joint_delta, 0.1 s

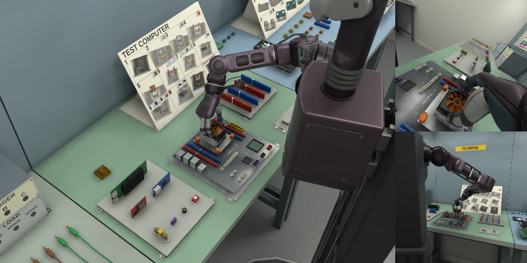R joints 11 63 -29 97 101 -68 -58, 350 -258 74, -24 10 -97, 34 94 1, 45, tips 14 10 105, 20 67 105, 6 67 105, -9 35 47, -18 35 43. Torso joints 798. Base. Camera 134 670 1043, 20 -67 -72, -96 -29 0

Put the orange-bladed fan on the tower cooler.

R500498498496497499499486t500502500i500500500m500499500r500500500l500500500 B500500500
